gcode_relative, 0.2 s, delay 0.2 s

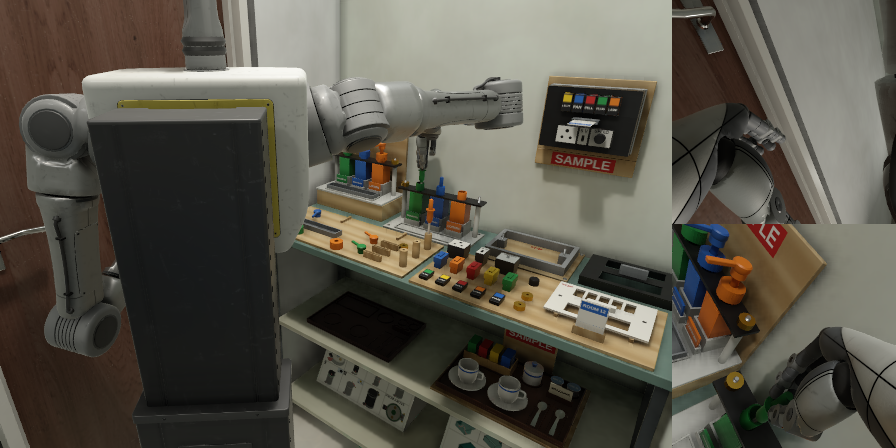R 729 -526 211, -1 -1 -100, 98 -21 -1, 6, tips 17 39 134, 25 61 135, 7 62 135, -11 43 72. L 204 317 441, -28 33 90, 0 -94 35, 104, tips 9 10 133, 25 -112 135, 6 -113 135, -11 -113 131. Base. Camera -701 -161 612, 92 -5 -39, -6 -100 0

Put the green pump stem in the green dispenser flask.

T1 G91 G1 X0.2 Y-0.4 Z-13.7 A0.0 B0.0 C0.0 S3.6
